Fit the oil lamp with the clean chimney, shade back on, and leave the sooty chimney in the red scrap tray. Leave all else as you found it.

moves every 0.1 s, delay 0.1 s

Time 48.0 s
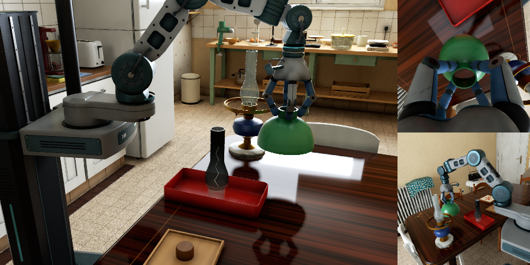C520 R565570503501600500513500599049t500467657i534500657m500535657r465500657e493493501

R498442507
R497444508
R497446510e504499518
R495446512500500500500e505501520
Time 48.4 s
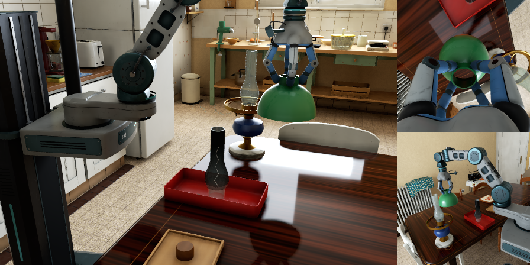C520 R564547506501600500513500599049t500467657i534500657m500535657r465500657e492491505

R493445517500500498500e506503516
R491446519500500494500e498499512
R489448521500500490500
R486451529501500489500
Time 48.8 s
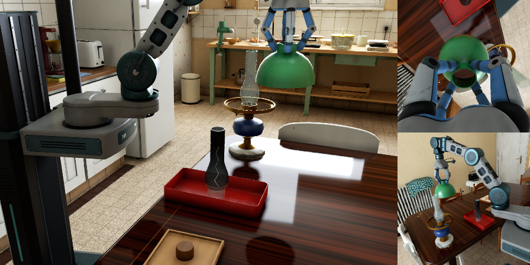C520 R561524512506600500513499599049t500467657i534500657m500535657r465500657e491490511

R484455535501500490500
R482465541502500493500
R481475547502500495500
R480487551502500498500
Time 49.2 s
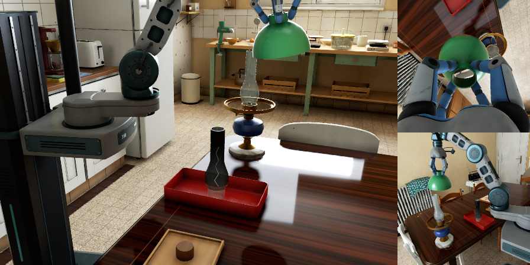C520 R554508528519598502513495599049t500467657i534500657m500535657r465500657e484487519

R480498552502499501500
R482513549501499506500
R485527544500500509500
R490541533498500512500
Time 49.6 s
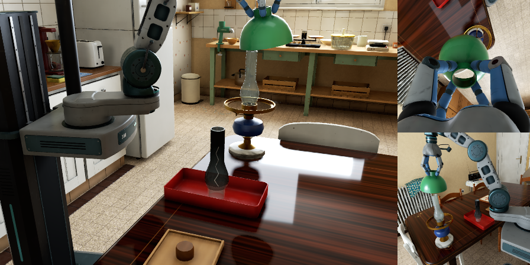C520 R546509548516599504512494599049t500467657i534500657m500535657r465500657e479485528

R494549521497500513500
R498551509498500510500
R499549503499500505500
R499545499
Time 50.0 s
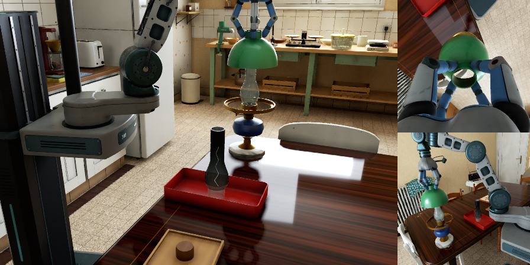C520 R544530556500600500513500599049t500467657i534500657m500535657r465500657e479486530

R499541499
R500539499
R500537500
R500532500
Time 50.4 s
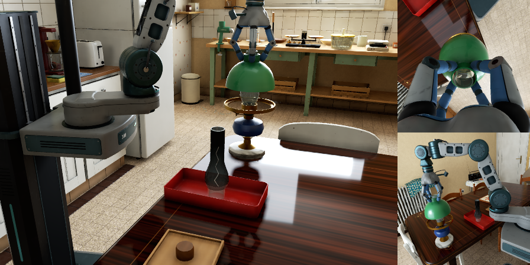C520 R544548556500600500513500599049t500467657i534500657m500535657r465500657e478485528

R500526499
R499515499
R499505499
hold
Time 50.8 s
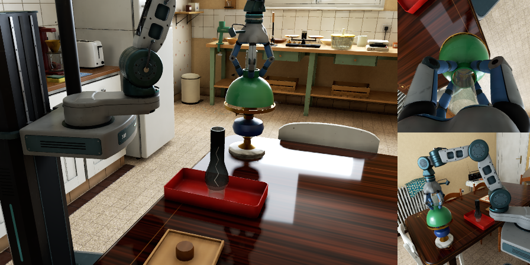C520 R544558556500600500513500599049t500467657i534500657m500535657r465500657e478485528

hold
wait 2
R500500500
R500502500
R500504500
